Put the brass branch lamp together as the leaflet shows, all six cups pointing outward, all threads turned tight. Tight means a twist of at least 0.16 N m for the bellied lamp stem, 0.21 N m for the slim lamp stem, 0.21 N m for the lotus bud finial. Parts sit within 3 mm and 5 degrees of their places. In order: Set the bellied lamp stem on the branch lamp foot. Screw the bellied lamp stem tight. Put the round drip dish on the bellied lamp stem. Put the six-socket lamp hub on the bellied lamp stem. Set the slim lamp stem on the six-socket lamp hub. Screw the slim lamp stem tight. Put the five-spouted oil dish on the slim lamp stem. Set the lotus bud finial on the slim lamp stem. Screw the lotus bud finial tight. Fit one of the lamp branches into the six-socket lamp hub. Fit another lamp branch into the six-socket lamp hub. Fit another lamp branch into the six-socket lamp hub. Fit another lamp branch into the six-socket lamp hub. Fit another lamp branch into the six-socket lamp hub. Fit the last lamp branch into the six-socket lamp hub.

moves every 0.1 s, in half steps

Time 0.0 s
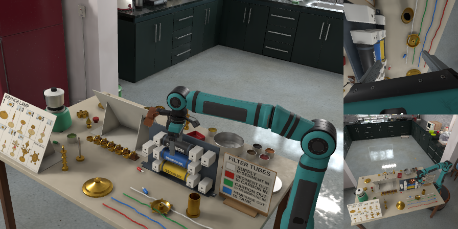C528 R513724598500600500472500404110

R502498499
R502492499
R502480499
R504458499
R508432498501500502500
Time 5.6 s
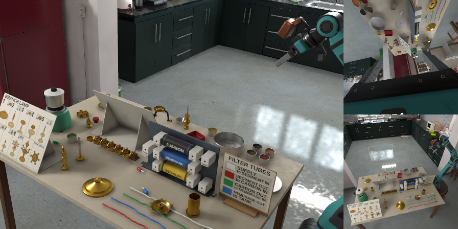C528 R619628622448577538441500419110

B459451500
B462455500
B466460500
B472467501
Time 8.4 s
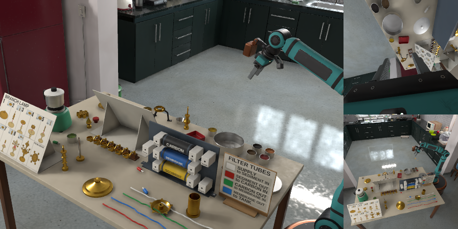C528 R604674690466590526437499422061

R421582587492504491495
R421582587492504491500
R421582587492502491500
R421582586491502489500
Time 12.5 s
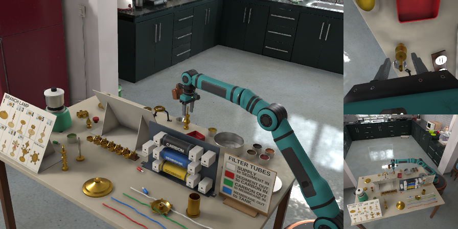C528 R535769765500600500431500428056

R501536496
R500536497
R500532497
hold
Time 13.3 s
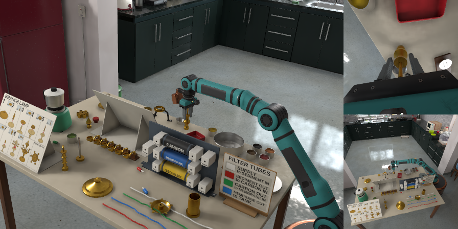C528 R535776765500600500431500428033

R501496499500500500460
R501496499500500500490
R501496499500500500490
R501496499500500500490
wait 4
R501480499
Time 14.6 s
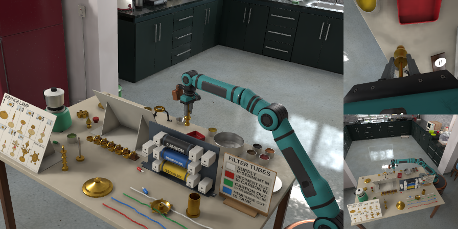C528 R536767764500600500433500425032

R555402447501474501500
R573406429500470500500
R584408420500470500500
R589414415500470500500
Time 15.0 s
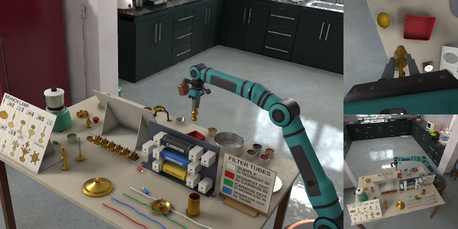C528 R547753753500600500446500416032

R591418413500472500500
R593420410500472500500
R592422410500474500500
R593422410500474500500
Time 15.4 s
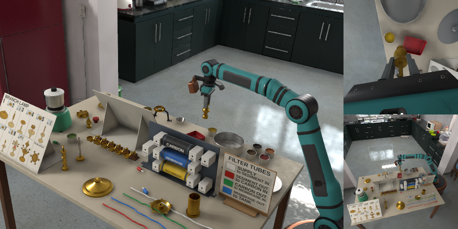C528 R561741740500600500460500409032

R592422409500474500500
R594422409500474500500
R594422409500474500500
R594422409500474500500
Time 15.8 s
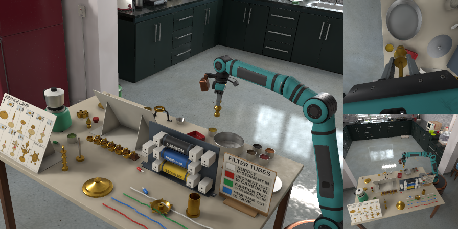C528 R576730726500600500473500404032

R594424410500474500500
R593424410500474500500
R593424410500474500500
R593424408500474498500
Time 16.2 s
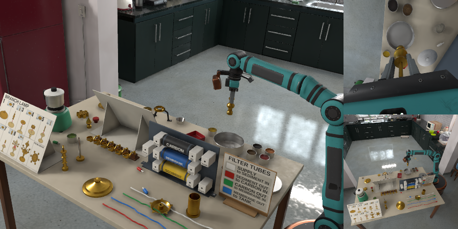C528 R590719712500600500488500401032

R594424408500474498500
R593424410500474500500
R594422409500474500500
R593422409498474500500
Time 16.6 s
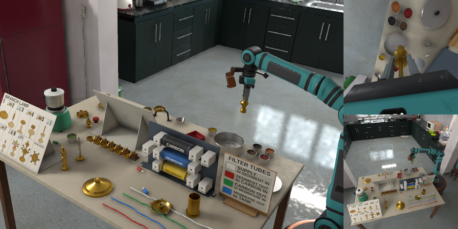C528 R605708698500600500502500400032

R594422408498474500500
R594424410500474500500
R593426411500474500500
R588428415500474500500
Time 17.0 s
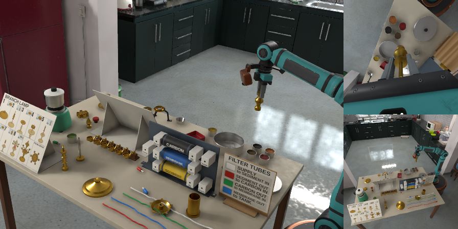C528 R620696683500600500517500401032

R581432421500476500500
R565444437500482500500
R550458452500486500500
R530474471
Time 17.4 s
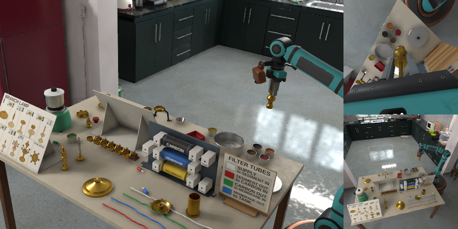C528 R630688674500600500527500404032

hold
hold
hold
hold
R502494499 B500503499
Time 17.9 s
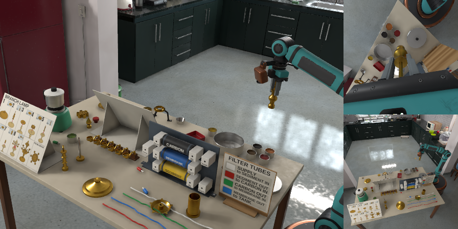C528 R631688673500600500528500404032

B501509497
B502516495
B503523494
B504529492
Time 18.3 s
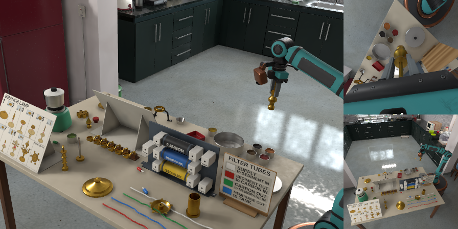C528 R629688667500600500526500404032

B505535490
B506541488
B507547487
B507552485
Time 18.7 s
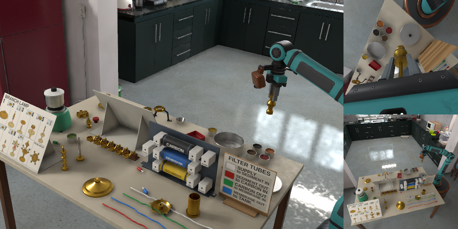C528 R624688654500600500523500403032

B508556484
B509560482
B509564481
B509568480
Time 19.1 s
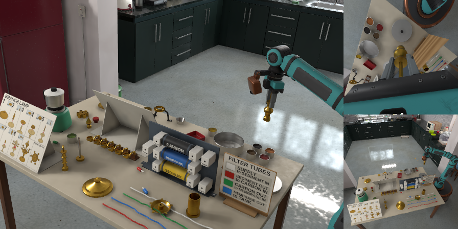C528 R617688636500600500518500402032

B510571480
B511573479
B511574479
B511575479
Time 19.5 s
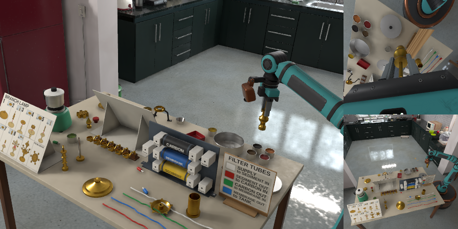C528 R606688614500600500512500401032

B511575478
B512575478
B511574479
B511572479
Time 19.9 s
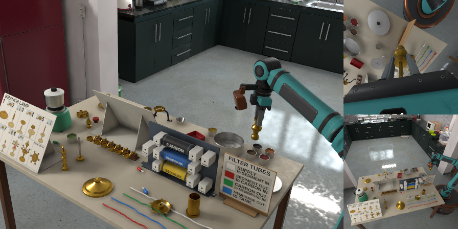C528 R594688593500600500505500400032

B510570479
B510568480
B509565482
B509561483
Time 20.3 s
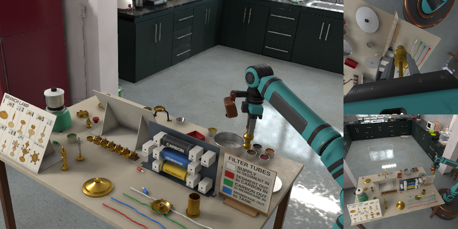C528 R582688574500600500500500400032

B508556484
B507551485
B506546486
B506541488
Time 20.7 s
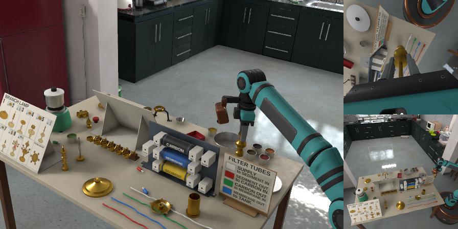C528 R573688561500600500495500400032

B505535490
B504529492
B503523493
B502516495
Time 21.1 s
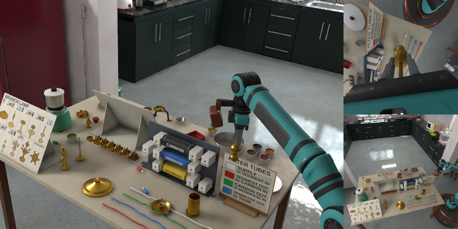C528 R567688554500600500493500400032

B501509497
B501504498
B501505494
B502511486
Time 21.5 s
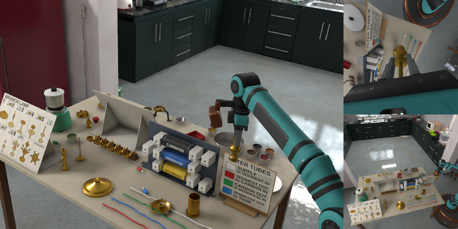C528 R567688554500600500492500400032

B502519476
B503527467
B505533459
B507539451
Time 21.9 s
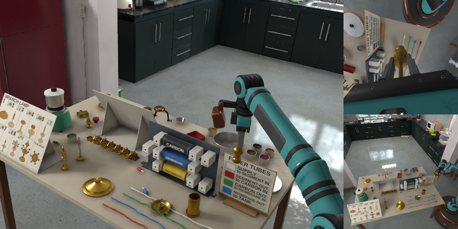C528 R570688550500600500482500402032

B508544444
B508550437
B509555432
B510559426
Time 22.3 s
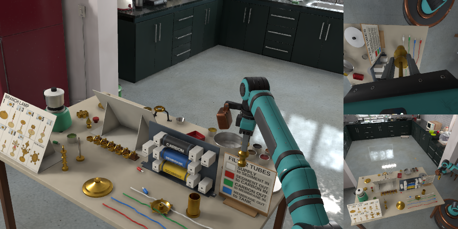C528 R574688545500600500464500407032

B512561422
B513564419
B513566417
B513567415
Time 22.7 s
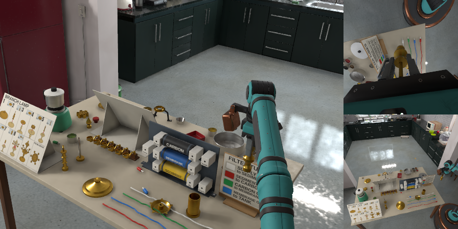C528 R578688537500600500443500418032

B513568414
B513567415
B513566416
B512564419
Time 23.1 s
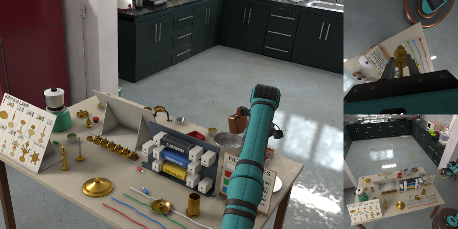C528 R579688528500600500424500435032

B511561423
B510557427
B510553432
B509549438
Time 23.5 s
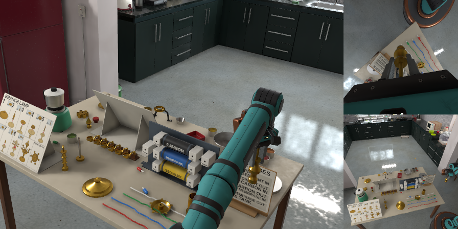C528 R579688520500600500412500452032

B508544445
B506538453
B504531461
B503525469
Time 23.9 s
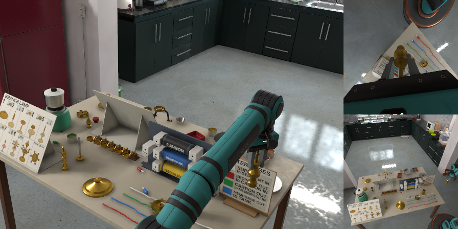C528 R577688515500600500407500464032

B503518477
B502511486
hold
B500503499
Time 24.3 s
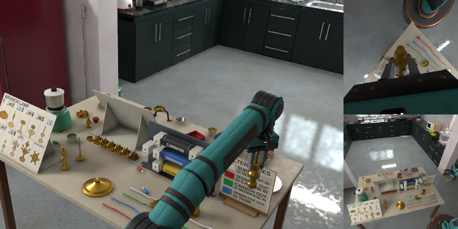C528 R577688514500600500406500467032

B500506498
B500511496
B501516495
B501520493
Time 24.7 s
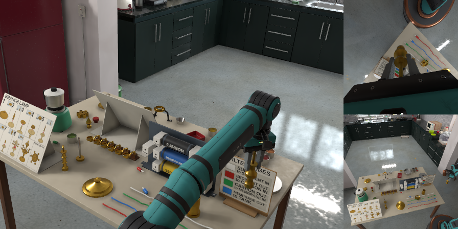C528 R574688514500600500405500468032

B501525492
B501529490
B502533489
B502536487
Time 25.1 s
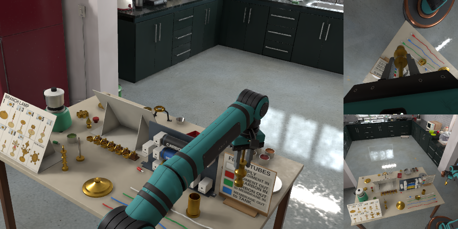C528 R564688516500600500404500471032

B503540486
B503545484
B503549483
B503552482
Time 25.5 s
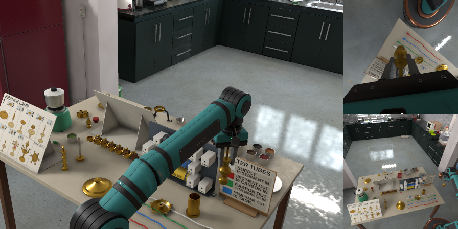C528 R551688518500600500403500476032

B503554481
B503558479
B504561478
B504564478
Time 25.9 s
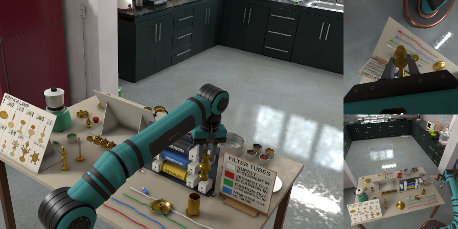C528 R533688522500600500402500482032

B504566477
B504568476
B505570475
B505573475
